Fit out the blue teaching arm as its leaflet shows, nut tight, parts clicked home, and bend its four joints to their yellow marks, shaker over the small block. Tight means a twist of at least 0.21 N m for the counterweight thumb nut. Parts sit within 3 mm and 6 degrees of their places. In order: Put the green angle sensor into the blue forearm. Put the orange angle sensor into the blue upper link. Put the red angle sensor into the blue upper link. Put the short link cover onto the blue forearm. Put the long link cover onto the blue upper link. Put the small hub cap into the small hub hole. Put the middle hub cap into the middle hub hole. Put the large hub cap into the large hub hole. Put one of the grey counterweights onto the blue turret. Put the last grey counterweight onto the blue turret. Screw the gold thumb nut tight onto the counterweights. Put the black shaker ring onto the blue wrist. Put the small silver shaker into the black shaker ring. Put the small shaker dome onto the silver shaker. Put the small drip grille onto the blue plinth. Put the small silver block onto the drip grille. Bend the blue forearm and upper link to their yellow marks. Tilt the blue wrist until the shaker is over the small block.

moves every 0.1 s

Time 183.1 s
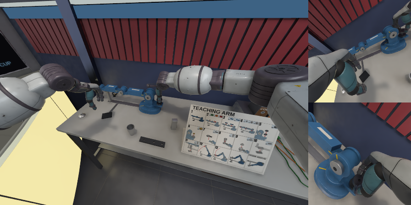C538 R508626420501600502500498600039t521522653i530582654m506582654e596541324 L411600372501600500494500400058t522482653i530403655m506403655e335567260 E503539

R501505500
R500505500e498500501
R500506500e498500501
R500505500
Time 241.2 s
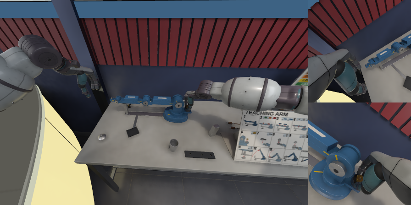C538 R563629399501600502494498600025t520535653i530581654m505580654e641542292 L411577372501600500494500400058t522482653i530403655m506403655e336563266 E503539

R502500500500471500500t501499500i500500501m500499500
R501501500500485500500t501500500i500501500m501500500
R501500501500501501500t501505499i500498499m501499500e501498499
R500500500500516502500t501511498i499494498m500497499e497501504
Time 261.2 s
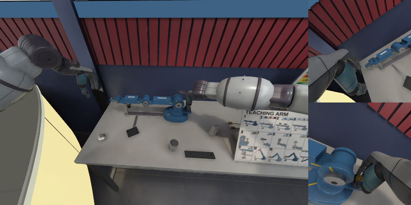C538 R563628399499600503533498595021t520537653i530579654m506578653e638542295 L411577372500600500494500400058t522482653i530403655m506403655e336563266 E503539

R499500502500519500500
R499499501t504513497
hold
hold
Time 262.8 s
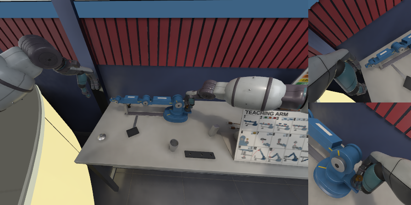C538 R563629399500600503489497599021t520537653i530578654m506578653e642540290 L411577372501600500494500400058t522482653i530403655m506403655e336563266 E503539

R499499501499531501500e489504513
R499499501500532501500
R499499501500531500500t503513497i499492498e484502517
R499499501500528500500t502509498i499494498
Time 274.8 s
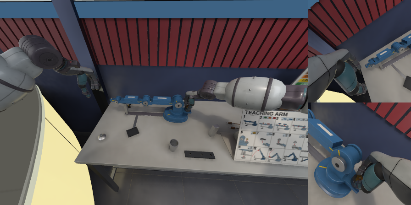C538 R563629399499600503484497599019t522538653i530578654m506577654e642540290 L411577372501600500494500400058t522482653i530403655m506403655e336563266 E503539

R500500501500506500500
R500500501500507500500
R500500501500508500500e497498504
R500500501500508500500
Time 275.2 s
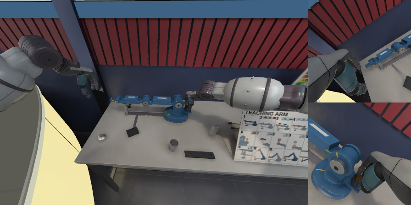C538 R563629399499600503494497600019t522538653i530578654m506577654e642540291 L411577372501600500495500400058t522482653i530403655m506403655e336563266 E503539

R500500501500508500500
R500500501500507500500
R500500501500507500500
R500500501500507500500
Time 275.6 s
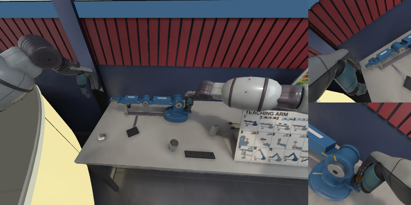C538 R563629399499600503504497600019t522538653i530578654m506577654e641541292 L411577372501600500494500400058t522482653i530403655m506403655e336563266 E503539

R500500501500507500500
R500500501500507500500
R500500501500508500500
R500500501500508500500
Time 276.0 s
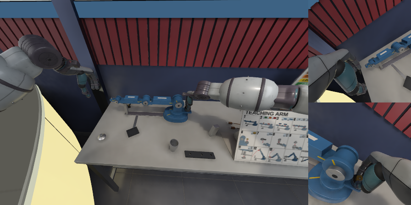C538 R563629399499600503515497599019t522538653i530577654m506577654e640541293 L411577372501600500494500400058t522482653i530403655m506403655e336563266 E503539

R500500501500507500500
R500500501500507500500
R500500501500507500500
R500500501500508500500e495497505
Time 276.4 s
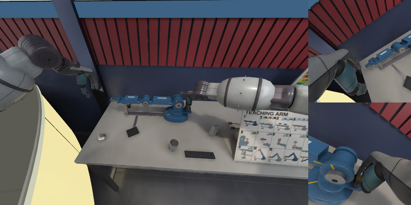C538 R563629399499600503524497597019t522538653i530577654m506577654e638542294 L411577372501600500494500400058t522482653i530403655m506403655e337563266 E503539

R500500501500508500500
R500500501500507500500
R500500500500507500500
R500500500500507500500
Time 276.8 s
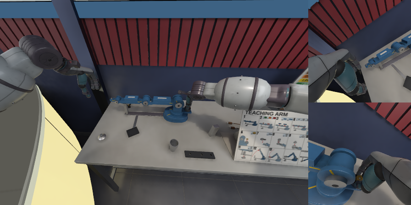C538 R563629399499600503534497594019t522538653i530577654m506577654e636542296 L411577372501600500494500400058t522482653i530403655m506403655e337563266 E503539

R500500501499508500500
R500500501499508500500
R500500500500506500500
Rt502532488
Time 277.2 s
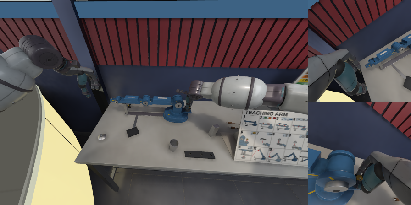C538 R563629399499600503543498590019t522538653i530577654m506577654e635543298 L411577372501600500494500400058t522482653i530403655m506403655e337563266 E503539

hold
hold
R500500500500496500500t501516495i500490497m500495498
R501500500500491500500t501500500i500499500m500499500
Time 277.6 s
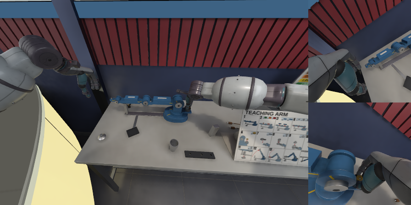C538 R563629399499600503540498592020t521537653i530578654m505577654e635543298 L411577372501600500494500400058t522482653i530403655m506403655e337563266 E503539

R501500499500484500500t500499500i500501500m500501500e510496490
R501500499500478499500
R500500499500474499500t499500500i500500499m500502500
R501500499500474500500t499499500i500500499e512496486
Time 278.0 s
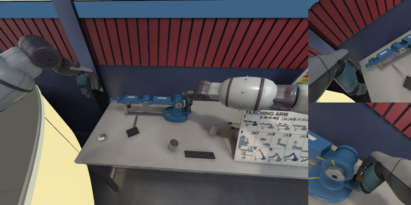C538 R563629399500600503510497599024t522535654i530580654m505579654e639541294 L411577372501600500494500400058t522482653i530403655m506403655e336563266 E503539

R501500500500474500500t499496500i500503500m500504500
R501499500501475500500t499496499i500503500m500504500
R500500500501484500500m500503500
Rt500499500i499500500
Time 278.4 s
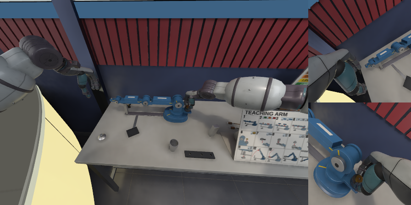C538 R563629399500600504482497598031t521531653i530583654m505583654e642540290 L411577372501600500494500400058t522482653i530403655m506403655e336563266 E503539

R500500500500499501500t500501500
Rm500498500
Rt500505500i500497500m500495500
Ri501496500
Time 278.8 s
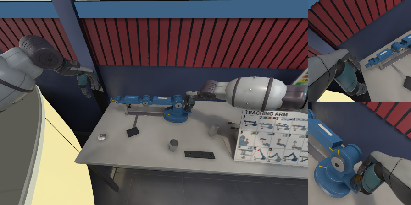C538 R563629399499600503482496598026t522534653i529581654m505580654e642540290 L411577372501600500494500400058t522482653i530403655m506403655e336563266 E503539

Ri501496500m500495500
Rt500499500i500501500m500495500
Ri500501500m500495500
Rt500506499i500496499m501499499
Rt501517496i500489497m501496497
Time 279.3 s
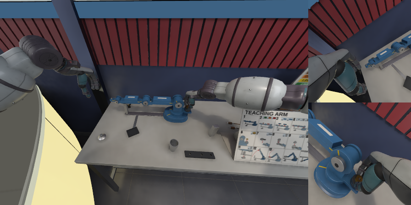C538 R563629399499600503482496598023t522534653i530580654m505576655e642540290 L411577372501600500494500400058t522482653i530403655m506403655e337563266 E503539

Rt502520494i500487496m501495497
Rt502522493i499487496m500493497
R500500500i499487496
Rt502520494
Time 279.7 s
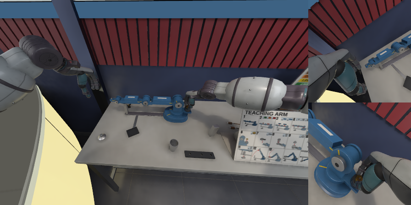C538 R563629399499600503482496598020t522537653i530578654m505577654e642540290 L411577372501600500494500400058t522482653i530403655m506403655e336563266 E503539

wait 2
R500500500500501500500
R500500500500504500500
R500500500500507500500
R500500500500508500500e497498504
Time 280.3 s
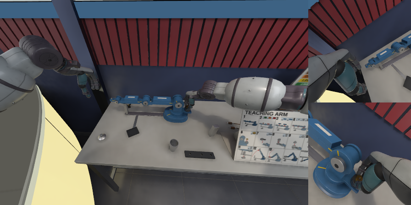C538 R563629399499600503487496599020t522537653i530578654m505577654e642541290 L411577372501600500494500400058t522482653i530403655m506403655e336563266 E503539

R500500500500507500500
R500500500499507500500
R500500500499507500500
R500500500500507500500
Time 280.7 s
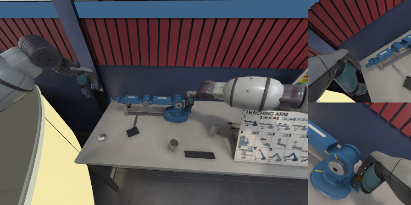C538 R563629399499600503497497600020t522537653i530578654m505576654e641540291 L411577372501600500494500400058t522482653i530403655m506403655e337563266 E503539

R500500500500507500500
R500500500500508500500
R500500500500508500500
R500500500500507500500
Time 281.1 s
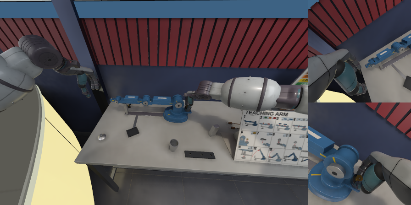C538 R563629399499600503508497600020t521537653i530578654m505577654e640541292 L411577372501600500494500400058t522482653i530403655m506403655e337563266 E503539

R500500500500507500500
R500500500500507500500
R500500500500508500500
R500500500500508500500
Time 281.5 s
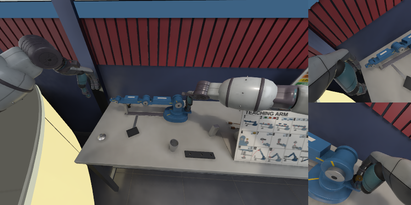C538 R563629399499600503518497598020t521537653i530578654m505576654e639542293 L411577372501600500494500400058t522482653i530403655m506403655e336563266 E503539

R500500500500507500500
R500500500500507500500e495498505
R500500500500507500500
R500500500500507500500
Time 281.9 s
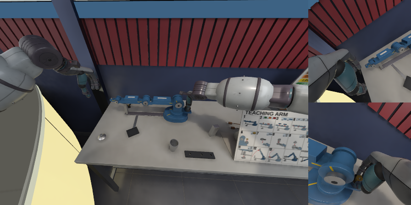C538 R563629399499600503528497596020t521537653i530578654m505576654e637542295 L411577372501600500494500400058t522482653i530403655m506403655e336563266 E503539

R500500500499508500500
R500500500499508500500
R500500500500507500500
R500500500500507500500
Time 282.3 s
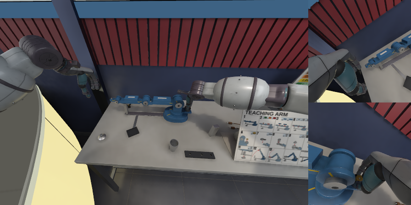C538 R563629399499600503538497592020t521537653i530578654m505576654e636543297 L411577372501600500494500400058t522482653i530403655m506403655e337563266 E503539

R500500500500506500500
hold
hold
R500500500500496500500t502517495i499489497m501495498
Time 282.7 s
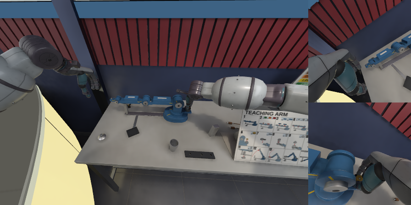C538 R563629399499600503543497590020t521537653i530578654m505576654e635543298 L411577372501600500494500400058t522482653i530403655m506403655e337563266 E503539

R499500500500491500500t501506499i500496499m500498500e504496496
R500501499500484500500t500499500i500501500m500501500
R500501499500478500500
R500501499500475500500t499499500m500501500
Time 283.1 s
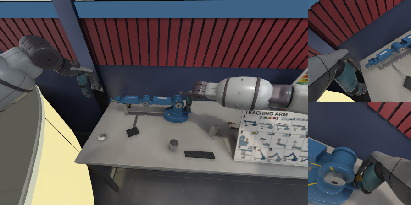C538 R563629399499600503523497597023t522536653i530581654m505578654e638542295 L411577372501600500494500400058t522482653i530403655m506403655e336563266 E503539

R500500500500474500500i500500499m500501500e511495488
R500500500500474500500t499498500i500501500m500502500
R501499499501476500500m500502500
R501499500501484500500t500498499i500501500
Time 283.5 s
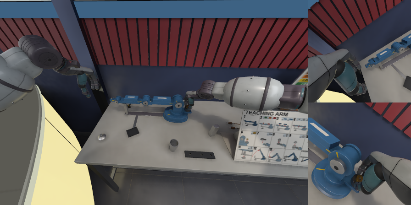C538 R563629399500600503487497599027t521534653i530582654m505580654e642540290 L411577372501600500494500400058t522482653i530403655m506403655e336563266 E503539

Rt500499500m500503500
hold
Rt500500501i500500501m501498500
Rt500504500i500497500m501495500
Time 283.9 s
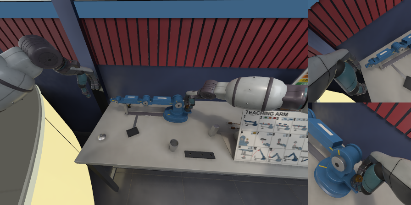C538 R563629399499600503482497598029t521533653i530582654m505582654e642540290 L411577372501600500494500400058t522482653i530403655m506403655e336563266 E503539

Rt500505500i500496500
Rt500505500i500495500m500495500
Rt501500500i500501500m499500500
Rt501511497i500494498m500497498
Rt502524492i499486495m500493496
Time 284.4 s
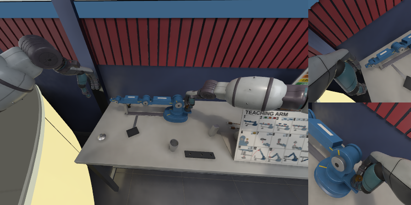C538 R563629399499600503482497598022t522536653i530579654m506578654e642540290 L411577372501600500494500400058t522482653i530403655m506403655e336563266 E503539

Rt503532489i499480493m501490496
Rt503530489
Rt503530489m501490496
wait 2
R500500500500502500500
R500500500500504500500
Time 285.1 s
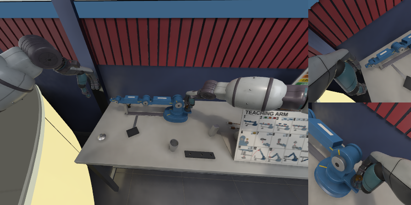C538 R563629399499600503483497598019t521538653i530578654m506577654e642540290 L411577372501600500494500400058t522482653i530403655m506403655e336563266 E503539

R500500500500506500500
R500500500500507500500e497498504
R500500501500508500500
R500500500500508500500
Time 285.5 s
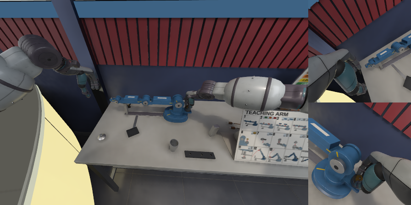C538 R563629399499600503492497600019t521538653i530578654m506577654e642540291 L411577372501600500494500400058t522482653i530403655m506403655e336563266 E503539

R500499500500508500500
R500500500500507500500
R500500500500507500500
R500500500500507500500
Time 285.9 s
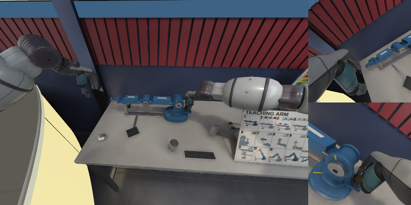C538 R563629399499600503502497600019t521538653i530578654m506577654e641540291 L411577372501600500494500400058t522482653i530403655m506403655e336563266 E503539

R500500500500508500500
R500500501500508501500
R500500500500507500500
R500499500500507500500
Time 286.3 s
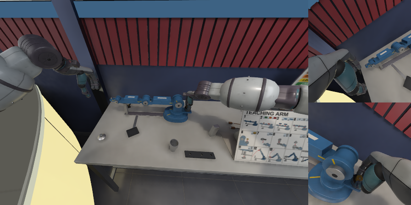C538 R563629399499600503513497599019t520538653i530578654m506577654e640541293 L411577372501600500494500400058t522482653i530403655m506403655e336563266 E503539

R500500500499508500500
R500500500499508500500
R500500500500507500500e495498505
R500500500500507500500
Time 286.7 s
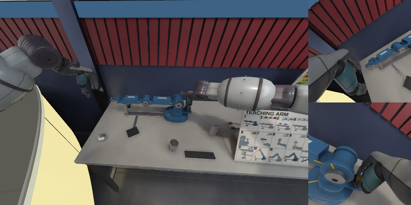C538 R563629399499600503523497597019t520538653i530578654m506577654e638542294 L411577372501600500494500400058t522482653i530403655m506403655e337563266 E503539

R500500500500508500500
R500500500500508500500
R500500500500507500500
R500500500500507500500
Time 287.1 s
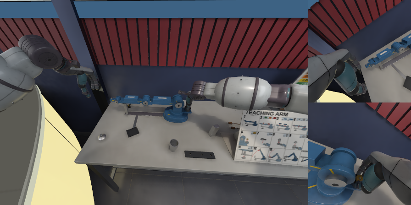C538 R563629399499600503533497594019t520538653i530578654m506578654e637542296 L411577372501600500494500400058t522482653i530403655m506403655e337563266 E503539

R500500500500508500500
R500500500500508500500t506530489i499481493
R500500500500506500500
hold
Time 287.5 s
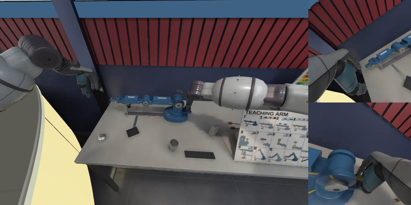C538 R563629399499600503542497591019t519538653i530578654m506578654e635543298 L411577372501600500494500400058t522482653i530403655m506403655e337563266 E503539

hold
R501499500500497500500t505523493i499485495m500491497
R501499500500492500500t502508498i500495499m500497499e505495495
R501499500500484500500t499500500i500501500m500501500
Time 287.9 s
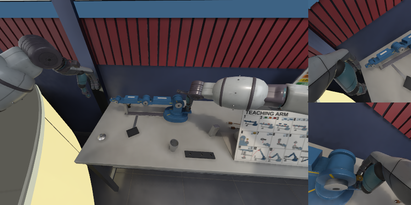C538 R563629399499600503538497592020t520537653i530578654m505577654e636542297 L411577372501600500494500400058t522482653i530403655m506403655e337563266 E503539

R501499500500478499500t499500500
R501500499500475499500t499500500m500501500
R501500499500474500500i500500499m500501500e512495486
R501500500500474500500t499498499i500502500m500504500
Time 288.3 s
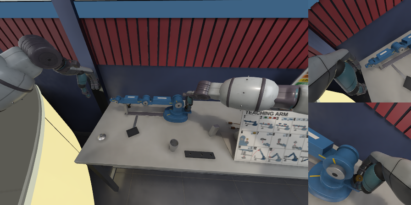C538 R563629399500600503506497600024t520536653i530581654m506579654e640541292 L411577372501600500494500400058t522482653i530403655m506403655e336563266 E503539

R501499500501475500500
R500500500500484500500t499498499i500501500
R500499500500494501500t500498500
R500500500500499501500t501499500
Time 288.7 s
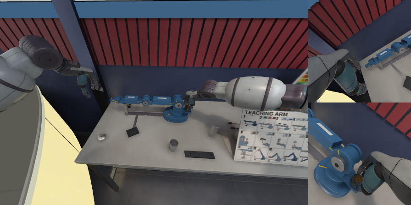C538 R563629399500600503483497598029t519533652i530583654m506583654e642540290 L411577372501600500494500400058t522482653i530403655m506403655e336563266 E503539

Rt502500501m500499500
R500500500t502503501i500497501m500496501
Rt501504501
Rt501505500i500496500m500495500
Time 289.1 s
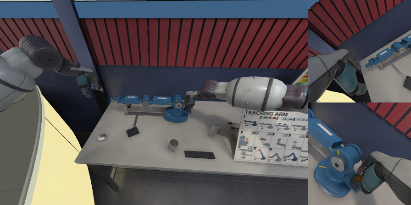C538 R563629399499600503482497598025t521535653i530581655m506580655e642540290 L411577372501600500494500400058t522482653i530403655m506403655e336563266 E503539

Rt500502500i500498500m500494500
Rt500500499m500494500
Rt501507498i500494498m500498498
Rt502520495i500487496m501495497
